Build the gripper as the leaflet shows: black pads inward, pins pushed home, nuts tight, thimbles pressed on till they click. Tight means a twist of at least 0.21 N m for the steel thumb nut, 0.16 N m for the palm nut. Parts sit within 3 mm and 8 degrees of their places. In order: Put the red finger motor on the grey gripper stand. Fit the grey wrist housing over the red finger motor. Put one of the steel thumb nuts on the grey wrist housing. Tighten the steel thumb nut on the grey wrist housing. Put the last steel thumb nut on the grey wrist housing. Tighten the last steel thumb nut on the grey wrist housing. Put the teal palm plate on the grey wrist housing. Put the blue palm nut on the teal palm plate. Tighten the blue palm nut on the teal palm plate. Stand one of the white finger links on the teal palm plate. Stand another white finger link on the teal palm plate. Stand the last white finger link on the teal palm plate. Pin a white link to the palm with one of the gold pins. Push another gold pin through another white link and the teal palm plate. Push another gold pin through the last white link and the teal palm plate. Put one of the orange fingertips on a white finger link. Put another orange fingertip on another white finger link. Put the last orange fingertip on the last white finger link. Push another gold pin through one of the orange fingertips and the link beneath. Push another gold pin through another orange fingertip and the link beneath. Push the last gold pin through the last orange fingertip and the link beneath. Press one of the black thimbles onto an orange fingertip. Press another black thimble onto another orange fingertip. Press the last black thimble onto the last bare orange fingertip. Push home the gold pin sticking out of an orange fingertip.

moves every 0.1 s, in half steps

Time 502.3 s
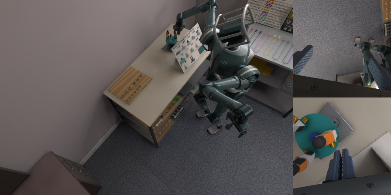C559 R530852638495599513593500537004e596762611 L585780348501600499463501593110e553759408

R471534480
R483520492500500500500
hold
hold
hold
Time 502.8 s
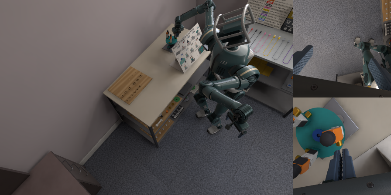C559 R527855637495599513592499538004e592763612 L585780348501600499463501593110e553759408

R497504503
R494510507499502498500
hold
hold
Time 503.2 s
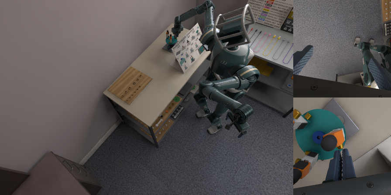C559 R526857638496599512593499537004e590764613 L585780348500600499463501593110e553759408

R500500500
hold
R499500503
R500500504
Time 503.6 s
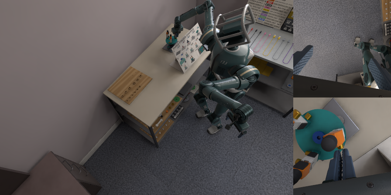C559 R526857638496599513593499537004e590764613 L585780348500600499463501593110e553759408

R498500505503500501500
R496500506
R497500508
hold
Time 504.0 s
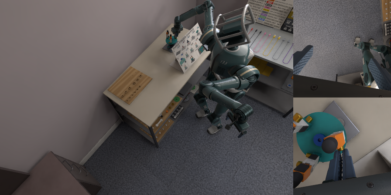C559 R526857639496599514593499537004e589764613 L585780348500600499463501593110e553759408

hold
hold
hold
R499498498
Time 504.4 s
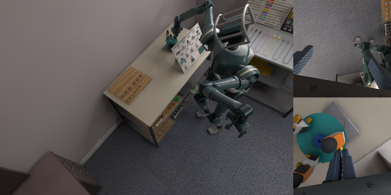C559 R526857639496599514593499537004e589764613 L585780348500600499463501593110e553759408

R503486492
R505468482
R503444472500498500500
R494430466500500500500e523482492
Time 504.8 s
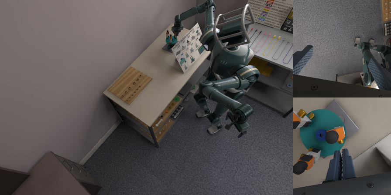C559 R526852637496599514593499537004e593761612 L585780348501600499463501593110e553759408

R480430469500510500500e509490496
R465442476499524498500e483494501
R462460484499540498500
R468476492500554500500
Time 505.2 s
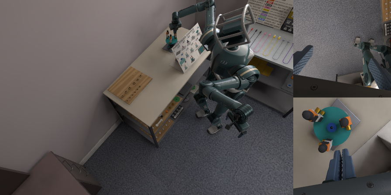C559 R520838630498599515598498522004e591760611 L585780348501600499463501593110e553759408

R474484496502562499500
R477488497504566498500
R477492497504566500500
R475494498506566499500
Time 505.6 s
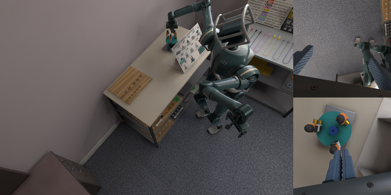C559 R516835630505599516598498481004e583760612 L585780348500600499463501593110e553759408

R476496500507566501500
R476498500509566500500
R477498501509564500500
R477500501512564501500
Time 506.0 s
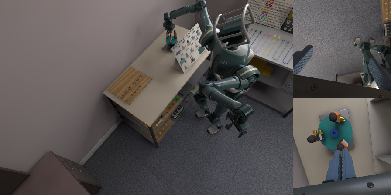C559 R510834630514597518574502433004e574762612 L585780348500600499463501593110e553759408

R477504501513564501500
R474506500514564503500
R475508502514564503500
R477508503517564504500
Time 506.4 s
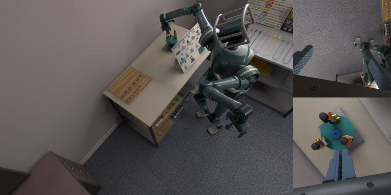C559 R504835630521596520535512407004e565767612 L585780348500600499463501593110e553759408

R475514502517562504500
R473522503517558504500
R469540505514546503500
R469560505509530500500
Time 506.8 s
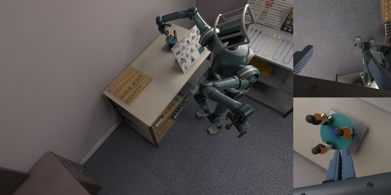C559 R499840631527594521495524403004e556774610 L585780348500600499463501593110e553759408

R479586503504514500500
R496602502
R513590499
R519566498
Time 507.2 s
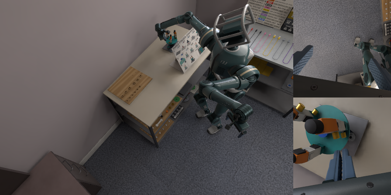C559 R497859631529593522489526404004e550781608 L585780348501600499463501593110e553759408

R516546497
R514534496
R510518498
hold
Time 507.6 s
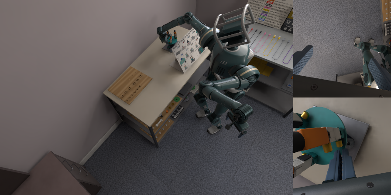C559 R500866631529593522489526404004e550782608 L585780348500600499463501593110e553759408

R500500500
hold
hold
R502502504501502502500
R504504505503502503500
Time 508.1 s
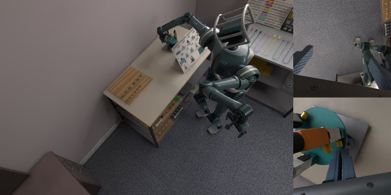C559 R500867631528593522489526404004e550782608 L585780348501600499463501593110e553759408

R504504505503502501500
hold
hold
hold
R502500499
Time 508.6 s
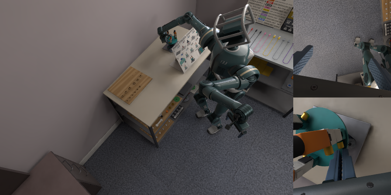C559 R501867632528593523487527405004e551781608 L585780348500600499463501593110e553759408

R504500498
R506498499
R508498499
hold
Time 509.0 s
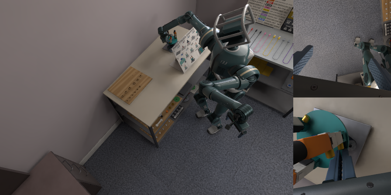C559 R502867631528593523487527405004e551780608 L585780348500600499463501593110e553759408

hold
hold
hold
R492482501500498500500
R479462503
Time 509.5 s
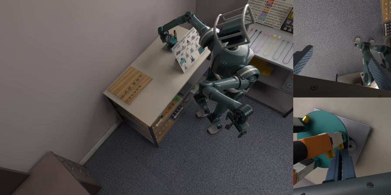C559 R502866631528593523488527404004e552780608 L585780348501600499463501593110e553759408

R467438510
R462418517
R463400529
R473392542501502502500
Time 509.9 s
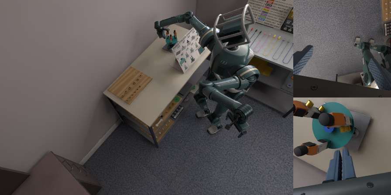C559 R494849635528593523488527404004e550780608 L585780348501600499463501593110e553759408

R493406553501514506500
R514430557499528512500
R527456552494544516500
R533474546492556521500
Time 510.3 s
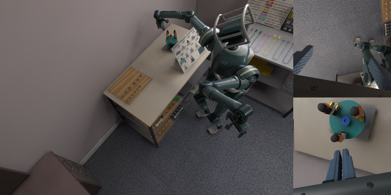C559 R496833646524596516468523408004e551778608 L585780348500600499463501593110e553759408

R535492539492564521500
R540502537490566517500
R544512531487566515500e528492510
R547520527486564513500
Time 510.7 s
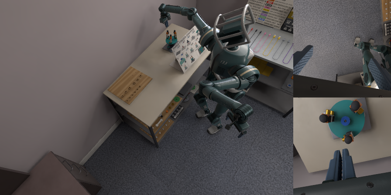C559 R504833654514599499427510433004e557774610 L585780348500600499463501593110e553759408

R550540520487556510500
R557556515490544507500
R552570504493526503500
R544574490
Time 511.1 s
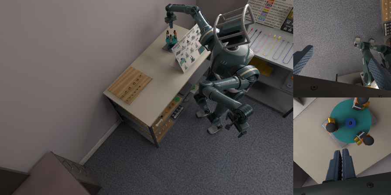C559 R516844657506599488408501460004e564772612 L585780348500600499463501593110e553759408

R528562484
R516542486
R505520491
hold
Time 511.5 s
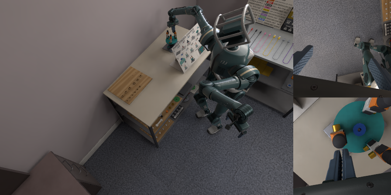C559 R520854654506599488408501460004e566772613 L585780348500600499463501593110e553759408

R500500500500500500500
hold
hold
R503504497
R505506491500502500500
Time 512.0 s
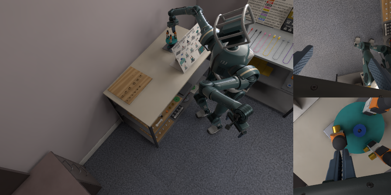C559 R520855653506599488408501460004e567772613 L585780348501600499463501593110e553759408

R507508490
R508508492500502500500
R504506494
hold
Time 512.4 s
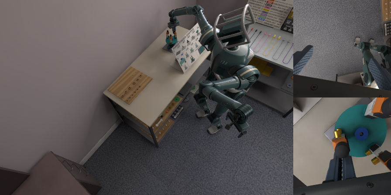C559 R521856652506599488408501462004e568771613 L585780348500600499463501593110e553759408

hold
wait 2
R501500497502502499500
R500500496
R502498495500502500500
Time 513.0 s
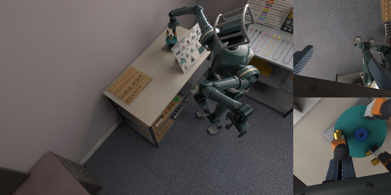C559 R521856651506599489407501462004e569771613 L585780348500600499463501593110e553759408

R503498497500504500500
R503500497
R501500497500502500500
R501500497
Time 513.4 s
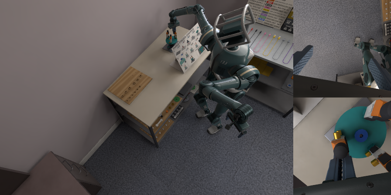C559 R521856650506599488407501464004e570770613 L585780348501600499463501593110e553759408

hold
hold
hold
R496490511
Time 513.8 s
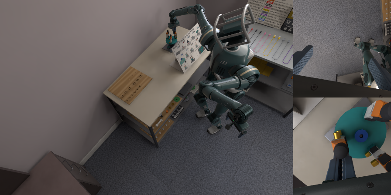C559 R521856650506599488407501464004e570770613 L585780348500600499463501593110e553759408

R490478522500498500500
R483462531
R479446531
R478434514
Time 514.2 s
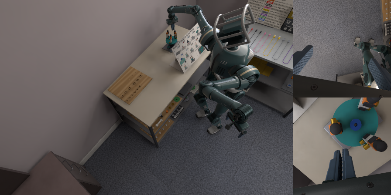C559 R518846656506599488407501464004e566771612 L585780348501600499463501593110e553759408

R478428490
R481424456
R485424430500500500540
R488432418500500500540
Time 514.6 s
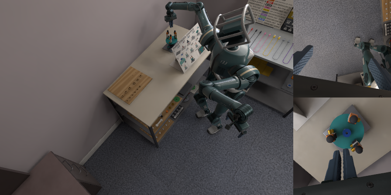C559 R514832648506599489407501464006e571765612 L585780348501600499463501593110e553759408

R491444419498500501540
R492456438498500501540
R494468461497500499540
R496484480497500499540
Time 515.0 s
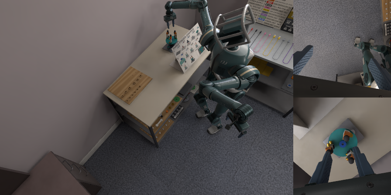C559 R512822635506599489407501464042e577760612 L585780348500600499463501593110e553759408

R499496494500500500540
R500500500500500500540
R500500500500500500540
R500502500500500500540
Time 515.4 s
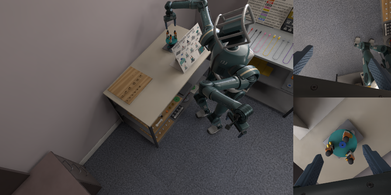C559 R512822634506599489407501463083e577760612 L585780348501600499463501593110e553759408

R500502500500500500532
R500500500
hold
R500500500500500500460
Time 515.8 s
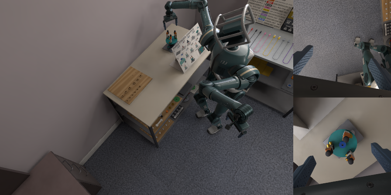C559 R512822634506599489407501464110e577760612 L585780348500600499463501593110e553759408

R502500504501492502460
R506498508499480503460
R511500510500462504460
R513508514501448508460
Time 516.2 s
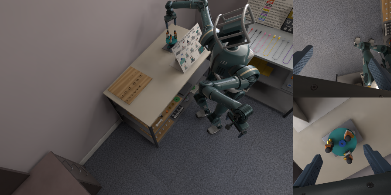C559 R513822636505599490416499446077e578760612 L585780348500600499463501593110e553759408

R514516516504440509460
R514520516503436507462
R514522518503434507500
R514524518503434507500
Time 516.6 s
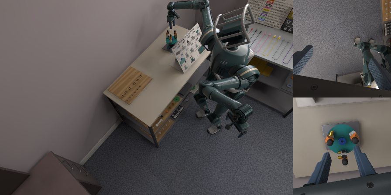C559 R516826640503600493450496413041e581761612 L585780348501600499463501593110e553759408

R514524516503434507500
R511524515504434505500
R511524515504434505500
R511524515504434505500
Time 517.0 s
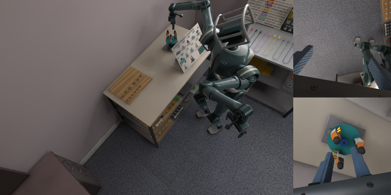C559 R519832643502600497497497400034e584763613 L585780348501600499463501593110e553759408

R513524514503436503500
R510524513505438502500
R508522509505450502500
R505520507503466503500
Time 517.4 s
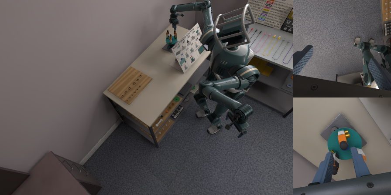C559 R521836645501600500534500406034e586765613 L585780348500600499463501593110e553759408

R503514503501482502500
R501506502
hold
hold
R501516497500502500500
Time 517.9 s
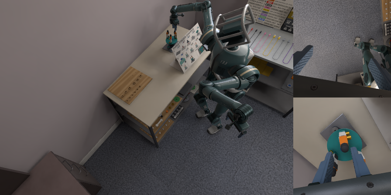C559 R521838646501600501541500409034e586765613 L585780348500600499463501593110e553759408

R505530496502506499500
R503532497
R502524499
R499514498
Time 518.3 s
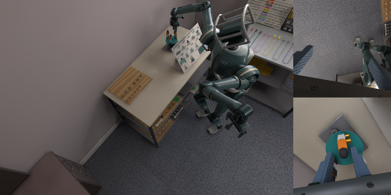C559 R522843645501600501539501408034e585766613 L585780348500600499463501593110e553759408

hold
hold
R500498500500500500482
hold
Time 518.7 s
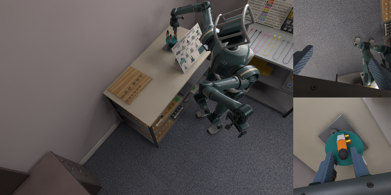C559 R522845645501600501539501408028e585766613 L585780348500600499463501593110e553759408

hold
hold
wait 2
R500500500500500500511
hold
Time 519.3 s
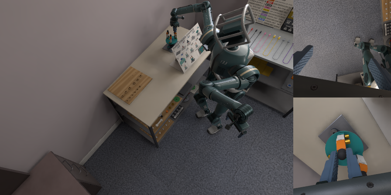C559 R522844645501600501539501408017e585766613 L585780348500600499463501593110e553759408

hold
hold
hold
hold
R500488500
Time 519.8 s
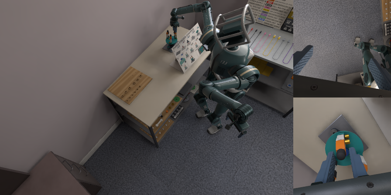C559 R522844645501600501539501408028e585766613 L585780348500600499463501593110e553759408

R500472500500498500500
R502460499
R504450498
R505438496
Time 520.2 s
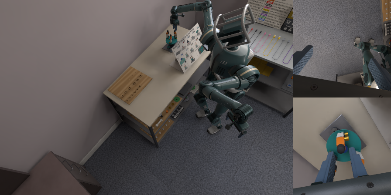C559 R522837645501600501540501408028e587764613 L585780348501600499463501593110e553759408

R506428493500500500540
R506438493500500500540
R505458496500500500540
R501480497500500500540
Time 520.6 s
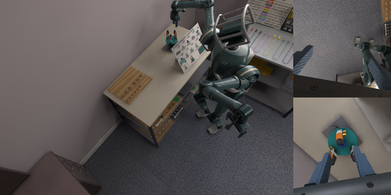C559 R523825643501600502540501408043e590760612 L585780348500600499463501593110e553759408

R499494498497500499540
R498500501497500499540
R498502501500500500540
R500502500500500500535
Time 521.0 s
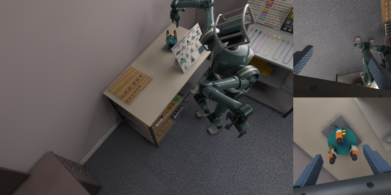C559 R523823643501600501540500408084e590760612 L585780348501600499463501593110e553759408

hold
hold
hold
hold
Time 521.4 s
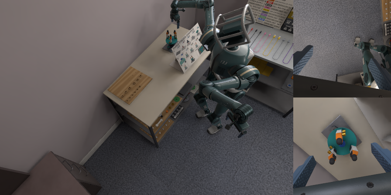C559 R523823643501600501540500408110e590760612 L585780348500600499463501593110e553759408

R502494495501492502460
R505490487502482504460
R511500480503466507460
R514518477504454509460
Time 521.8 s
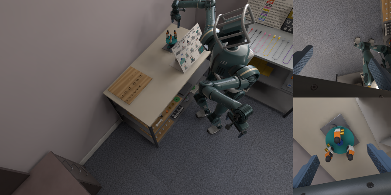C559 R524822641499600502548502412095e594760611 L585780348501600499463501593110e553759408

R513534475507446510460
R511542475509442511460
R510548478512440512460
R511552480514440511460
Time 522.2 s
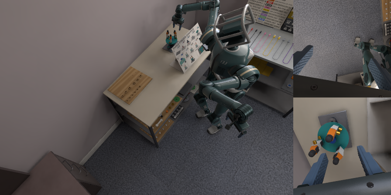C559 R526830636490599505578511439059e603763610 L585780348501600499463501593110e553759408

R508556483515440509460e531524495
R505558487515440509462e527528497
R503560492517440510500e523526497
R502560495519440509500e516522497
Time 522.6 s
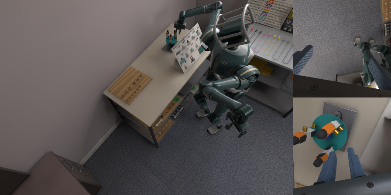C559 R528844633479597509597522486018e608768609 L585779348500600499463501593110e553759408

R500560500520442506500e513524499
R498560505520446506500
R496564511518456505500
R494564516512470503500
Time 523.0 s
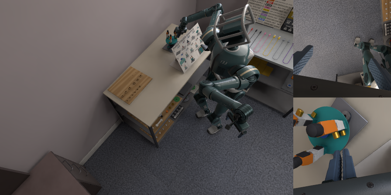C559 R528857634470595512593526528005e609773609 L585780348500600499463501593110e553759408

R492552517507484501500
R493538514503494501500
R497520508
hold
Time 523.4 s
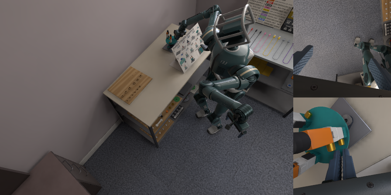C559 R527866636469594513590525535005e605776611 L585780348501600499463501593110e553759408

hold
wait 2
R500508504502502499500
R499514507
R498512505
